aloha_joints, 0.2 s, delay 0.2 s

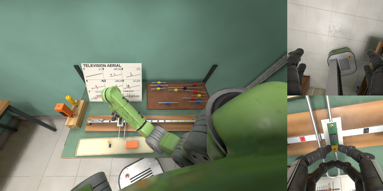R joints -26 -1 32 84 116 148 84, 463 -30 77, 7 -4 -100, 51 86 0, 10, tips 18 -13 146, 18 13 146, -18 6 143, -18 -6 143. L joints 100 -30 74 73 69 -158 132, 20 541 134, 0 0 -100, 96 -28 0, 126, tips 18 74 147, 18 -74 147, -18 -74 147, -18 74 147. Torso joints 798. Base. Head -25 55. Camera 97 -29 774, 52 -24 -82, -42 -91 0
[1.749, -0.524, 1.288, 1.271, 1.197, -2.753, 2.304, 1.00, 0.018, 0.074, 0.147, 0.018, -0.074, 0.147, -0.018, -0.074, 0.147, -0.018, 0.074, 0.147, -0.449, -0.016, 0.556, 1.473, 2.016, 2.590, 1.474, 0.08, 0.018, -0.013, 0.146, 0.018, 0.013, 0.146, -0.018, 0.006, 0.143, -0.018, -0.006, 0.143, 0.798, 0.000, 0.000, 0.000, -0.436, 0.961]

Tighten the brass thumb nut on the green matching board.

[1.749, -0.524, 1.288, 1.270, 1.197, -2.753, 2.304, 1.00, 0.018, 0.074, 0.147, 0.018, -0.074, 0.147, -0.018, -0.074, 0.147, -0.018, 0.074, 0.147, -0.449, -0.006, 0.546, 1.475, 1.991, 2.615, 1.559, 0.00, 0.018, -0.002, 0.142, 0.018, -0.003, 0.139, -0.018, -0.002, 0.139, -0.018, 0.002, 0.139, 0.798, 0.000, 0.000, 0.000, -0.436, 0.961]
